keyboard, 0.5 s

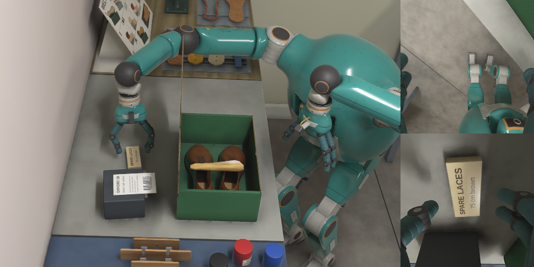R -140 1183 1253, 6 97 -24, 98 -2 18, 66, tips 0 -42 146, 12 41 147, -12 41 147. L 340 1043 1117, 0 100 0, -68 0 73, 126, tips 0 75 145, 12 -74 147, -12 -74 147. Base. Camera 1231, 3 67 75, 100 -5 0

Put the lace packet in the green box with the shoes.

R> d1 f26 s3 x16 thumb 0 7 0 index 0 -6 0 middle 0 -7 0
